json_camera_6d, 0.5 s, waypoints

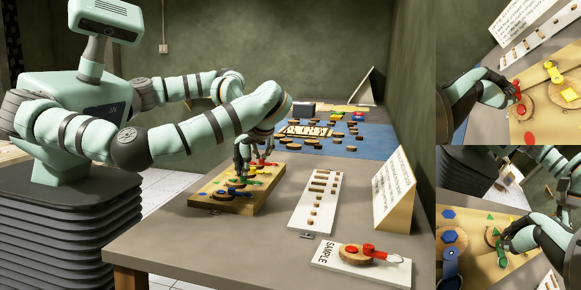R 60 64 881, 0 97 24, -34 -22 91, 4, tips 13 31 104, 20 47 106, 5 47 105. L 121 28 1034, 0 97 23, -100 0 2, 4, tips 13 -31 104, 20 -48 105, 5 -48 105. Base. Camera 1118, 1 -97 -23
{"right": {"position": [0.060, 0.064, 0.881], "rotation": [-0.940, 0.078, -0.333, -0.342, -0.222, 0.913], "gripper": 0.004, "thumb": [0.013, 0.031, 0.104], "index": [0.020, 0.047, 0.106], "middle": [0.005, 0.047, 0.105]}, "left": {"position": [0.121, 0.028, 1.034], "rotation": [-0.022, 0.227, -0.974, -1.000, -0.004, 0.022], "gripper": 0.004, "thumb": [0.013, -0.031, 0.104], "index": [0.020, -0.048, 0.105], "middle": [0.005, -0.048, 0.105]}, "base": [0.000, 0.000, 0.000]}

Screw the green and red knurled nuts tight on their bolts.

{"right": {"position": [0.060, 0.069, 0.882], "rotation": [-0.902, -0.102, 0.419, 0.431, -0.203, 0.879], "gripper": 0.005, "thumb": [0.012, 0.030, 0.104], "index": [0.020, 0.047, 0.106], "middle": [0.005, 0.048, 0.106]}, "left": {"position": [0.121, 0.033, 1.036], "rotation": [-0.725, 0.155, -0.671, -0.689, -0.173, 0.704], "gripper": 0.004, "thumb": [0.013, -0.031, 0.104], "index": [0.020, -0.048, 0.105], "middle": [0.006, -0.048, 0.105]}, "base": [0.000, 0.000, 0.000]}
